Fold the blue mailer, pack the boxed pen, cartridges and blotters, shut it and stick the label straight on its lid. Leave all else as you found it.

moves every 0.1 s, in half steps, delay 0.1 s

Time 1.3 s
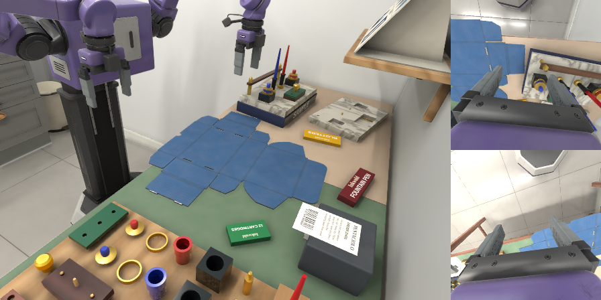C535 R434582422500600500559500581094e355518396 L529576485500600500559500581094e472492540

hold
R500500500500498500500
R506500498502494499500
R516498499502486499500
R529498497503474498500
R542498499505460497500
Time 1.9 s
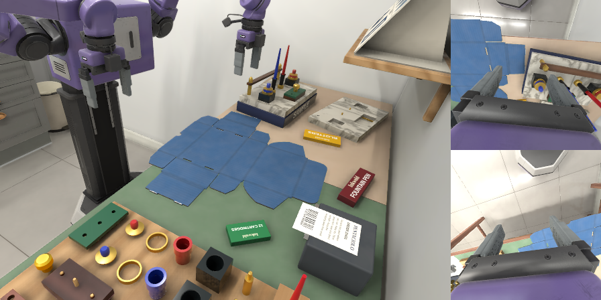C535 R435582422500600500556499583094e355519396 L529576485500600500559500581094e472492540

R554498498508448495500
R567498499511438491500
R577500500511428488500
R586504503512420485500
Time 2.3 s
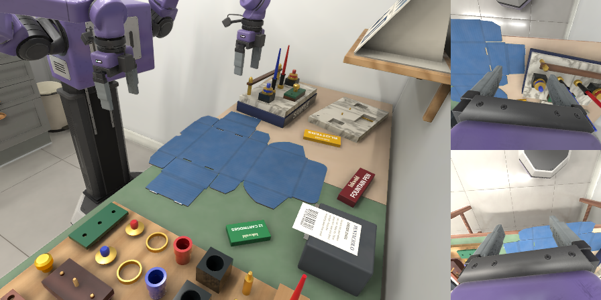C535 R443581421502600505532495594094e362519395 L529576485500600500559500581094e472492540

R592506509514414481500
R598510515516410477500e573540483
R600512518516408473500e574550485
R600516518516410470500
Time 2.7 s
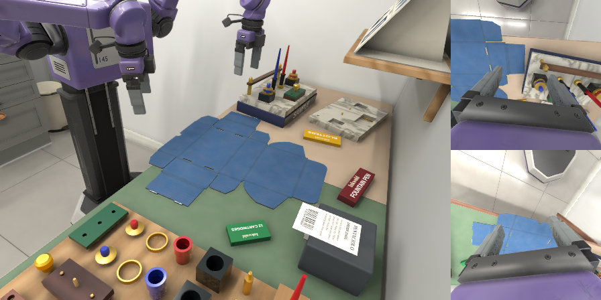C535 R458582423506599515485486598094e373522393 L529576485500600500559500581094e472492540

R597518520516414466500
R591520522517420465500
R584520522516426463500
R574522518515436464500
